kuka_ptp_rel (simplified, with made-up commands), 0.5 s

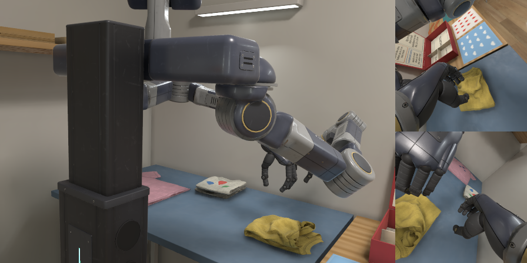R joints 34 65 -53 59 93 -96 -76, 548 -168 173, -2 14 -99, -8 99 14, 36, tips 15 21 124, 21 72 125, 4 72 125, -13 72 121, -27 75 110. L joints 0 96 -100 85 95 -50 4, 392 -154 176, -3 12 -99, -16 98 12, 36, tips 15 -21 124, 21 -72 125, 4 -73 125, -13 -73 122, -28 -75 110. Torso joints 577. Base. Camera -531 -559 484, 78 60 -16, 61 -79 4

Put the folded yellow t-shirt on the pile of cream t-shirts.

R: PTP_REL {A1 -1.64, A2 -0.02, A3 -1.16, A4 -0.58, A5 -0.93, A6 -0.20, A7 0.49}
R: GRIP(36.0)
L: PTP_REL {A1 2.95, A2 3.97, A3 -4.17, A4 8.38, A5 -8.69, A6 4.03, A7 22.19}
L: GRIP(36.6)
SET_torso({t1 -0.9})
